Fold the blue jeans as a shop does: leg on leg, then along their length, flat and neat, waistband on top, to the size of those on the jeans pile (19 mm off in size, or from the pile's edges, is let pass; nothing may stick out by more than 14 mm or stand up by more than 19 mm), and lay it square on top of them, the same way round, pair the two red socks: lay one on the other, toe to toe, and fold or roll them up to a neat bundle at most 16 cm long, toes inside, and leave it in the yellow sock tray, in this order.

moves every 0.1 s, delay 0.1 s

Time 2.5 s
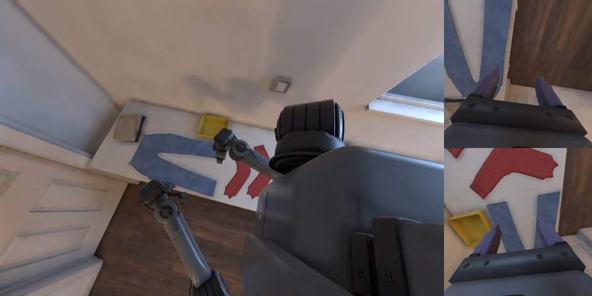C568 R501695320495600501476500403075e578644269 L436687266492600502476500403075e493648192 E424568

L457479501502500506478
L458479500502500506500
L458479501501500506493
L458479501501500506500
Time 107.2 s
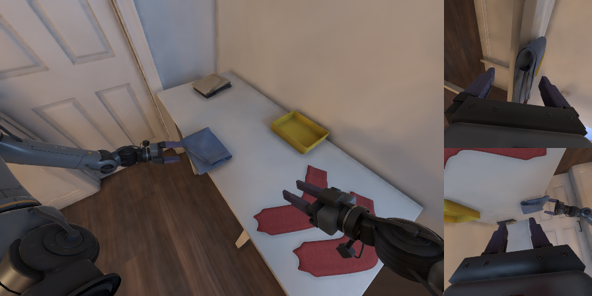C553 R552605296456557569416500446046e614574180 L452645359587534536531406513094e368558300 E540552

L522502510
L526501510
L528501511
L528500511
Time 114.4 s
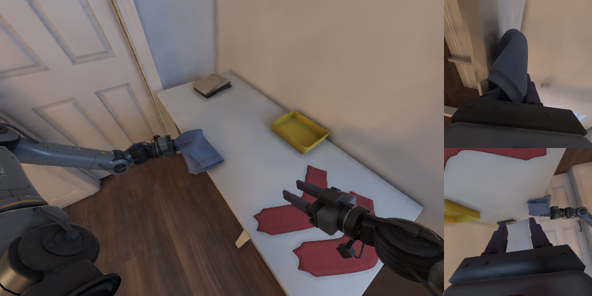C553 R552605296456557569416500446046e614574180 L467629362592509538508400504019e369563303 E540552

L504479500501500496500
L505480501501500496500
L505480502501500497500
L504481503501500498500
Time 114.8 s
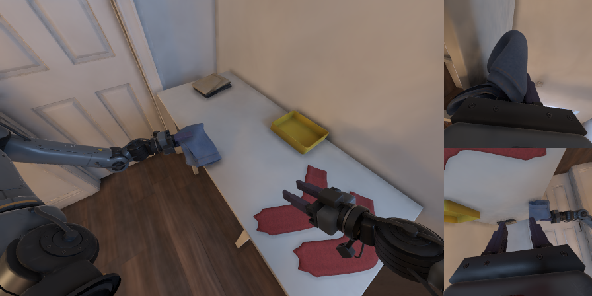C553 R552605296456557569416500446046e614574180 L469620362592504538504400502019e368560301 E540552

L504482503501500498500
L504482503
L504483503500500498500
L505483503500500498500
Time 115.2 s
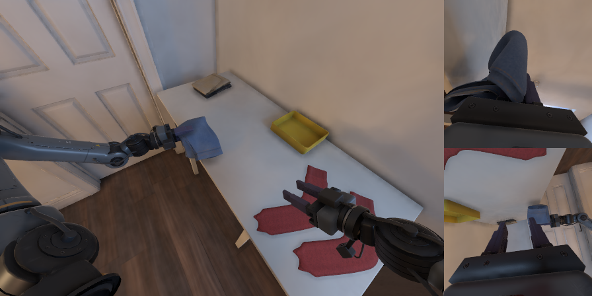C553 R552605296456557569416500446046e614574180 L471612363592502538502400501019e368557300 E540552

L506483504501500498500
L505485504
L503490502
hold
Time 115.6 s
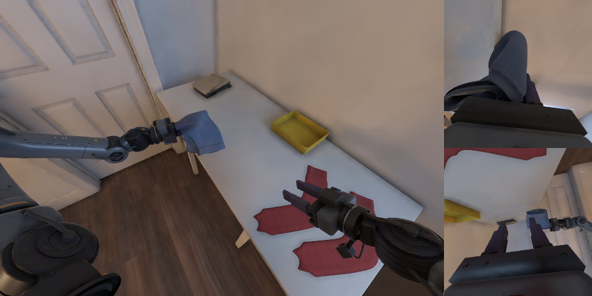C553 R552605296456557569416500446046e614574180 L473605364592500538500400500019e367555299 E540552

hold
hold
hold
hold
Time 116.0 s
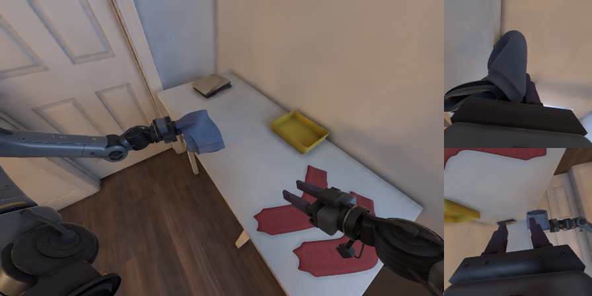C553 R552605295456557569416500446046e614574180 L474604364592500538500400500019e367554299 E540552

hold
hold
hold
hold
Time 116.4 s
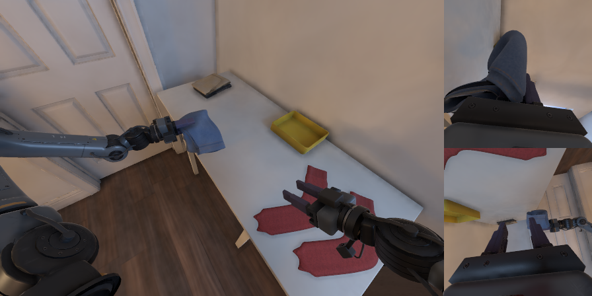C553 R552605296456557569416500446046e614574180 L474604364592500538500400500019e367555298 E540552

hold
hold
hold
hold
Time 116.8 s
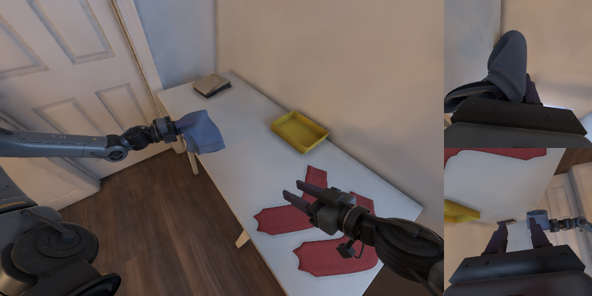C553 R552605296456557569416500446046e614574180 L474604364592500538500400500019e367555299 E540552

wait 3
L500499502500499499500
L497497509500495499500
L494494517500490499500e497503497
L493492521500488499500
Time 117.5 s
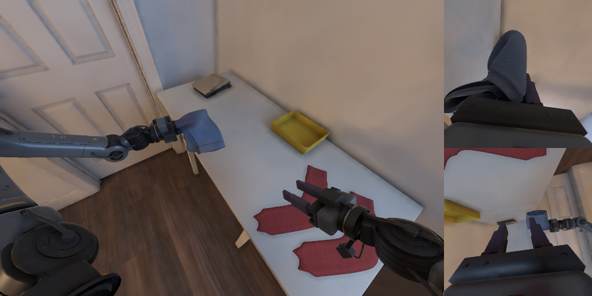C553 R552605295456557569416500446046e614574180 L473604366591500541500400501019e367555298 E540552

L494493522500487499500
L494494523500487499500
L495494523500488499500
L495495524500488500500
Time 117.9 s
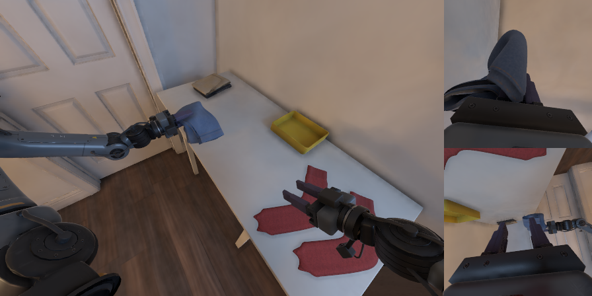C553 R552605296456557569416500446046e614574180 L470601376581500558499400501019e366556298 E540552

L494497525500487500500
L494497526500487499500
L495497527501486499500
L496498528501486499500
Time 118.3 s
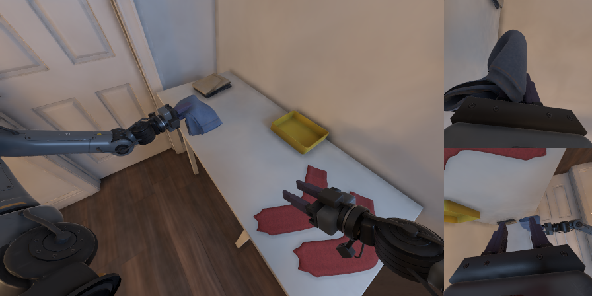C553 R552605296456557569416500446046e614574180 L468599387569500572500400501019e367559300 E540552

L496498529500486499500
L496498530500486500500
L496498531500487500500
L497498531500487499500
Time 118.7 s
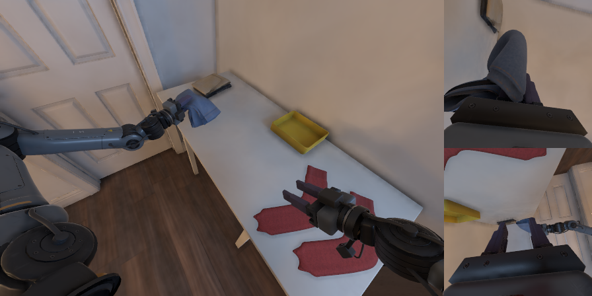C553 R552605296456557569416500446046e614574180 L466599400552500585500400500019e370567305 E540552

L498498531500486499500
L499499530500486499500
L500499529500486499500
L500499529500487500500
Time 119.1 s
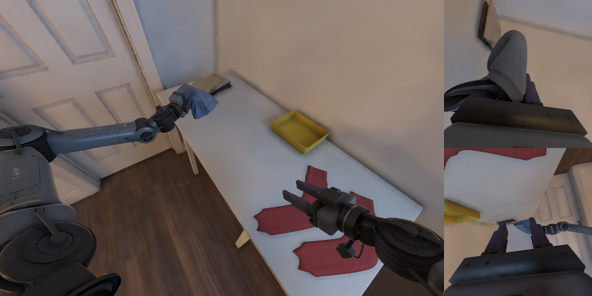C553 R552605296456557569416500446046e614574180 L465598414533500594499400500019e376577311 E540552

L501499529501487500500
L502499529501487499500
L503499528500487499500
L503499528500487500500
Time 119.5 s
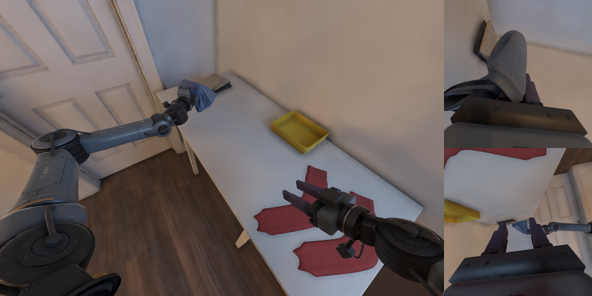C553 R552605296456557569416500446046e614574180 L465599427514500599499400500019e387589319 E540552

L504499528501487500500
L505499528501487499500
L505499526501488499500
L503498516501492500500
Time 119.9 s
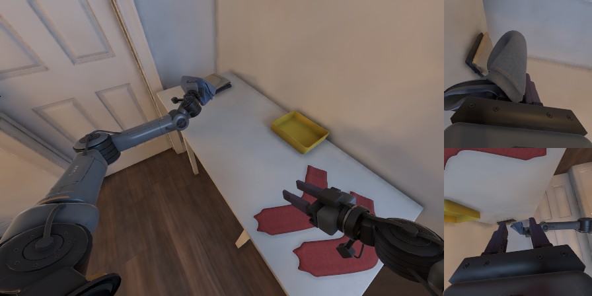C553 R552605296456557569416500446046e614574180 L467599440494500600499400500019e404598326 E540552

hold
hold
L499500499
hold
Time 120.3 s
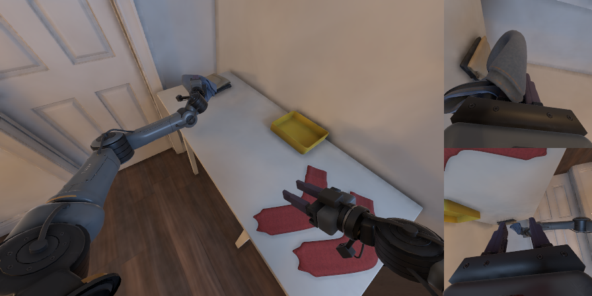C553 R552605295456557569416500446046e614574180 L467598444487500599500400500019e411599328 E540552

B501500500
L499499500 B502499500
L497499499 B503499500
L497499498 B503499500
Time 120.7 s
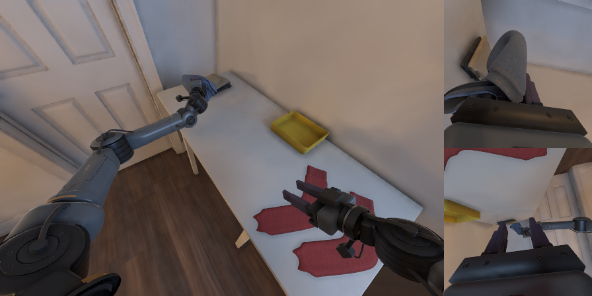C553 R552605296456557569416500446046e614574180 L467598444487500599500400500019e411599328 E540552

L496499498 B504499500
L494499497 B506498500
L494499497 B507498500
L494499497 B508498500
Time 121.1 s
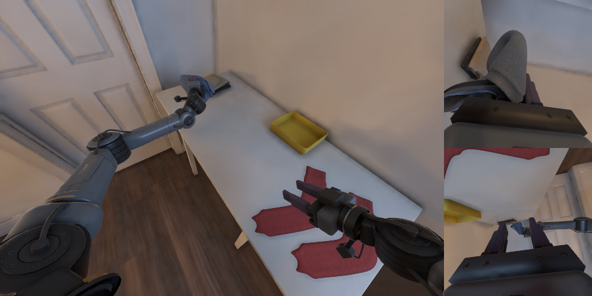C553 R552605295456557569416500446046e614574180 L465599442487500599500400500019e409598327 E540552

L493499496 B509497500
L491499495 B509497500
L491499494 B510497500
L490499494 B511496500
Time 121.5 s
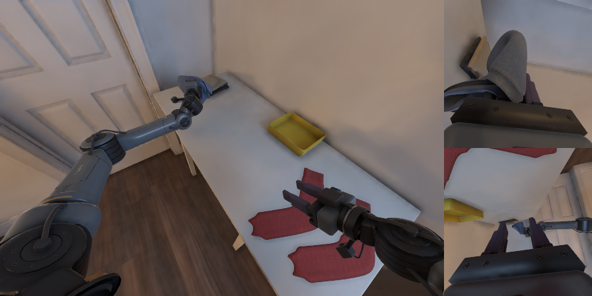C553 R552605296456557569416500446046e614574180 L462598440487500599500400500019e404598326 E540552

L489499495 B512496500
L490499494 B512496500
L489499493 B513496500
L487499492 B514496500
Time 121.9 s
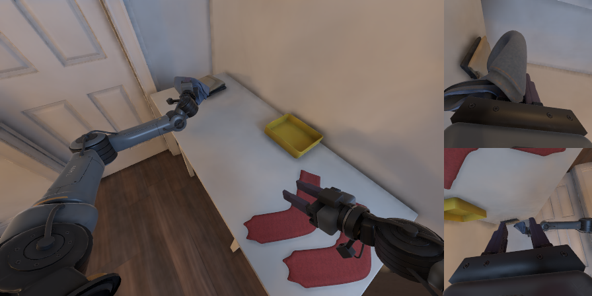C553 R552605296456557569416500446046e614574180 L458598437487500599500400500019e399596324 E540552

L487499493 B514496500
L487499493 B515495500
L487499492 B515495500
L487500492 B515495500
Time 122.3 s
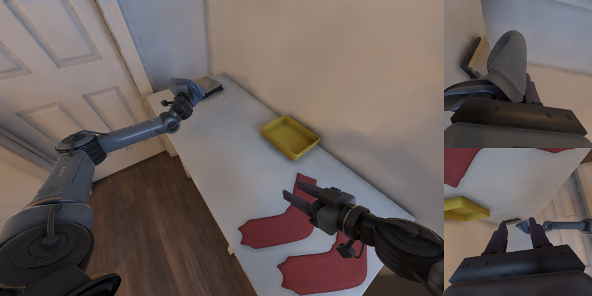C553 R552605296456557569416500446046e614574180 L452598434487500599500400500019e393593321 E540552

L486499492 B515495500
L485499492 B516495500
L486499492 B516495500
L487499492 B516495500
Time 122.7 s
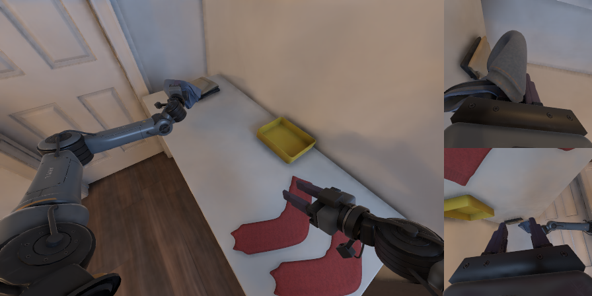C553 R552605295456557569416500446046e614574180 L445598430487500599500400500019e386589318 E540552

L486499491 B516495500
L486499491 B516496500
L486499492 B515496500
L486499493 B515495500
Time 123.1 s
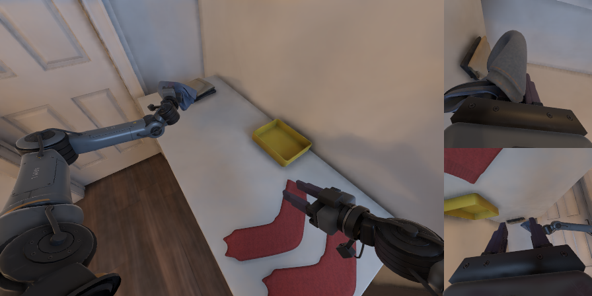C553 R552605295456557569416500446046e614574180 L439599425487500599500400500019e380583315 E540552

L487500492 B515495500
L488500492 B514495500
L488499493 B514496500
L487499493 B514496500
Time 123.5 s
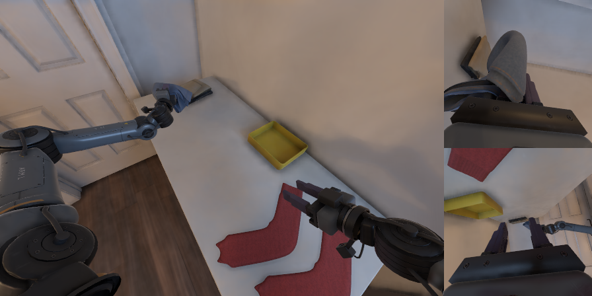C553 R552605296456557569416500446046e614574180 L434599422487500599500400500019e376577311 E540552

L488498494 B513496500
L489499494 B512496500
L490500493 B511496500
L490499494 B511497500
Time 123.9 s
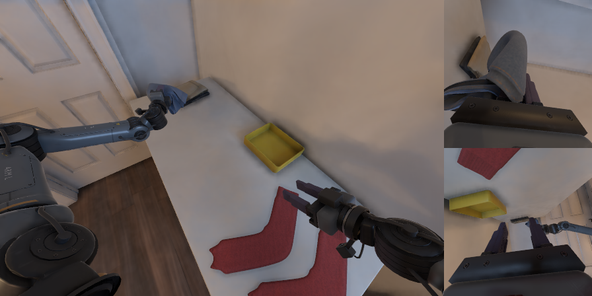C553 R552605296456557569416500446046e614574180 L428599419487500599500400500019e373571308 E540552

L491499495 B510497500
L492499496 B509497500
L493499496 B508497500
L494499496 B507498500
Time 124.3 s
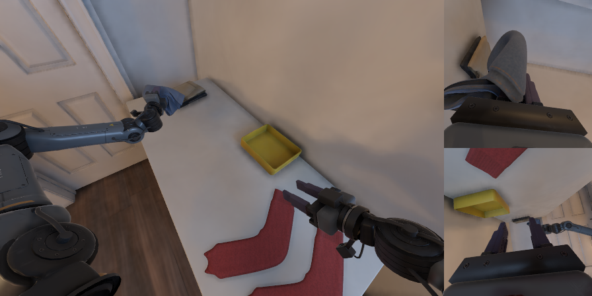C553 R552605296456557569416500446046e614574180 L424598416487500599500400500019e371567306 E540552

L494499497 B506498500
L495499498 B506498500
L497500498
hold
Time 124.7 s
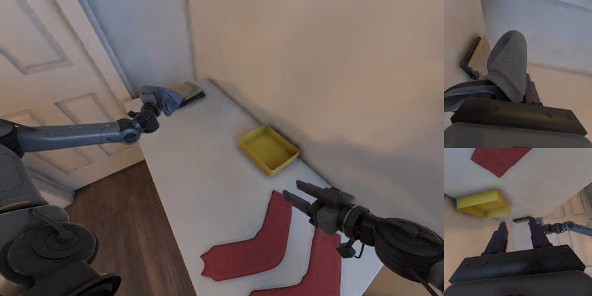C553 R552605296456557569416500446046e614574180 L422598414487500599500400500019e370564304 E540552

L498499500
hold
hold
L499499500 B500500499
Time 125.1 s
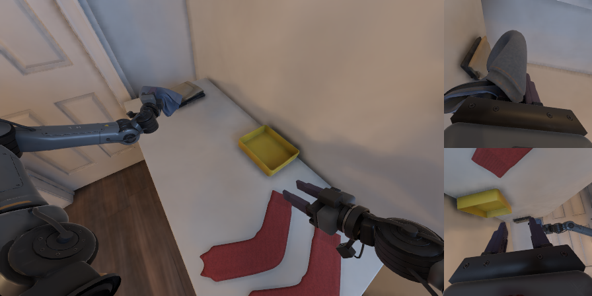C553 R552605295456557569416500446046e614574180 L422599414487500599500400500019e370564304 E540552

L496499499 B500500497
L493499499501499500500e497500498 B500500496
L492499498e497499497 B500500495
L490499498500498499500 B500500493
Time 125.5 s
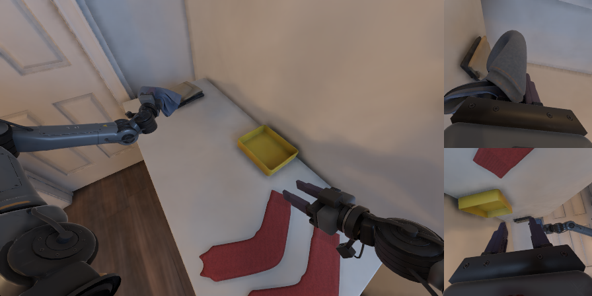C553 R552605295456557569416500446046e614574180 L420598414486500599500400500019e369563303 E540552

L488499497500498499500 B500500492
L486499496501498500500 B500500491
L484500496501498500500 B500500490
L483499495500498500500 B500500488
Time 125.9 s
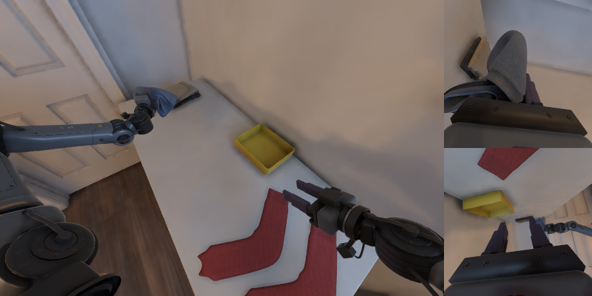C553 R552605296456557569416500446046e614574180 L415598412484500599500400500019e368560301 E540552

L481499495500497500500 B500500487
L480499494501497499500 B500500486
L478499493501497499500 B500500485
L476499492500496500500 B500500483
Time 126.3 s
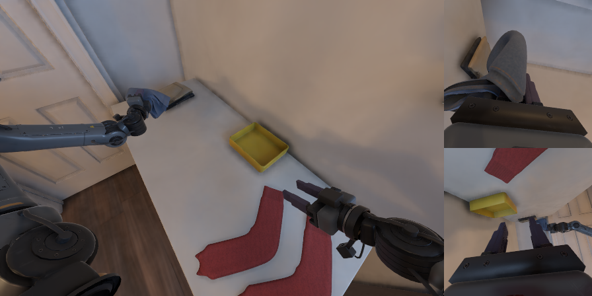C553 R552605295456557569416500446046e614574180 L406598410480500598499400500019e367555298 E540552

L475499491500496500500 B500500482
L474499491500496500500 B500500482
L473499490501496500500 B500500481
L472499489501496499500 B500500480
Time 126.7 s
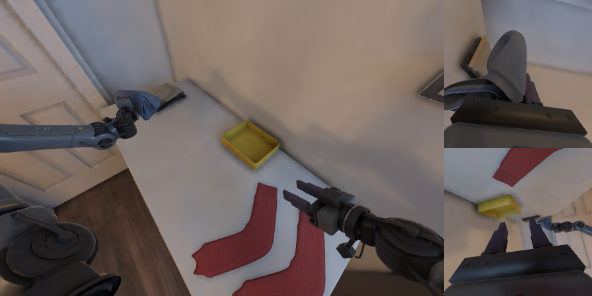C553 R552605295456557569416500446046e614574180 L395598406474500597500400500019e365549294 E540552

L471500488500496499500 B500500480
L470499487500495500500 B500500479
L470499486501495500500 B500500478
L470499485501495500500 B500500477
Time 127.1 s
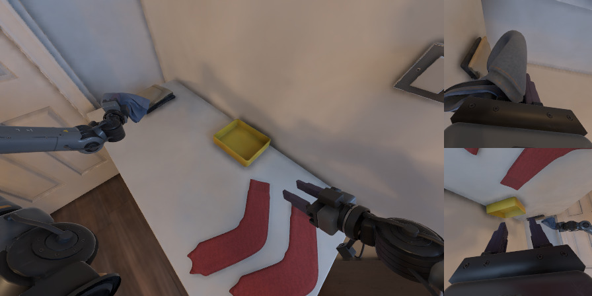C553 R552605295456557569416500446046e614574180 L382598400468500595500400500019e365544289 E540552

L469499485501495500500 B500500477
L469499484500495500500 B500500477
L469499483500495500500 B500500477
L468499482501495500500 B500500476
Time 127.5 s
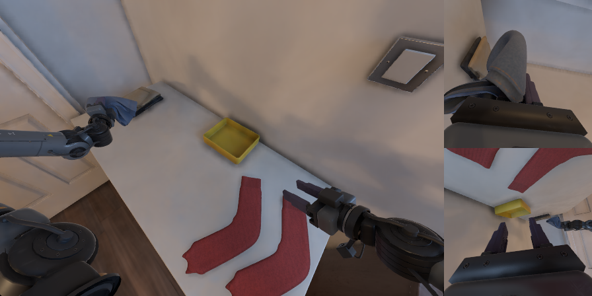C553 R552605295456557569416500446046e614574180 L369598393461500592500400500019e365538284 E540552

L469500481501495500500 B500500476
L470500481501495500500 B500500476
L469499481501495500500 B500500476
L470499480500495499500 B500500476
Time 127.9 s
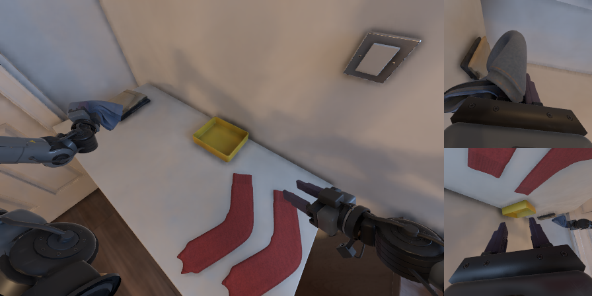C553 R552605295456557569416500446046e614574180 L355598384455500589500400500019e365534280 E540552

L470499479500495500500 B500500476
L471499479501495500500 B500500477
L473499479501495500500 B500500477
L473499479500496500500 B500500477
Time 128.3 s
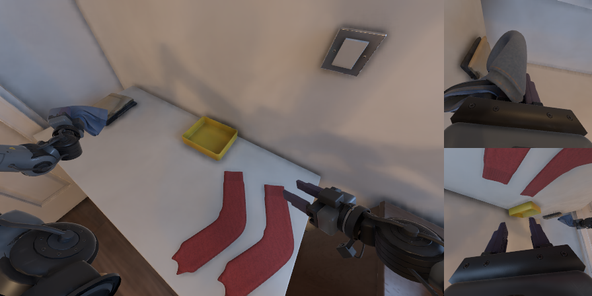C553 R552605295456557569416500446046e614574180 L341598375448500585500400500019e365530276 E540552

L474499479501496500500 B500500478
L475499479501495500500 B500500478
L476499479501495500500 B500500479
L477499479500496500500 B500500480
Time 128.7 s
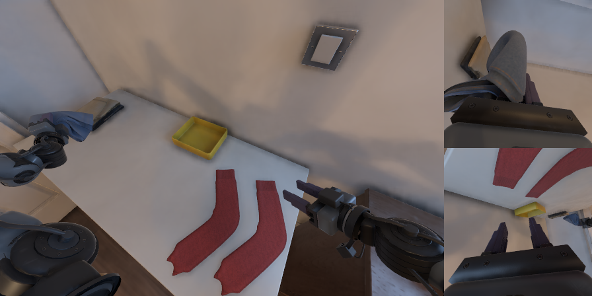C553 R552605295456557569416500446046e614574180 L330598365442500582500400500019e366528273 E540552

L478499480500496500500 B500500480
L479499481501496500500 B500500481
L481499481501496500500 B500500482
L482499482501496500500 B500500483
